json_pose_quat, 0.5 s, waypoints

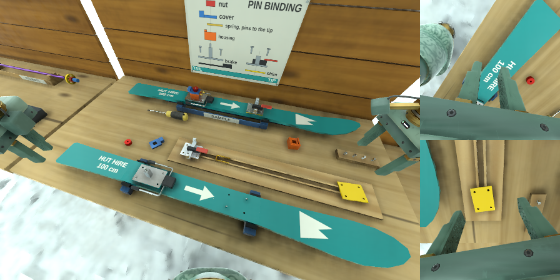R 433 -399 175, 0 0 -100, 100 -8 0, 74. L 433 403 188, 1 1 -100, 99 11 1, 24. Base. Head 0 49. Camera 222 1 502, 62 0 -78, 0 -100 0
{"right": {"position": [0.433, -0.399, 0.175], "rotation": [0.001, -0.735, -0.678, -0.001], "gripper": 0.074}, "left": {"position": [0.433, 0.403, 0.188], "rotation": [0.000, -0.668, -0.745, -0.005], "gripper": 0.024}, "base": [0.000, 0.000, 0.000], "head": [0.001, 0.850]}

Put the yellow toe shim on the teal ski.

{"right": {"position": [0.405, -0.439, 0.070], "rotation": [-0.001, -0.786, -0.618, 0.003], "gripper": 0.070}, "left": {"position": [0.433, 0.402, 0.188], "rotation": [0.001, -0.667, -0.745, -0.005]}}
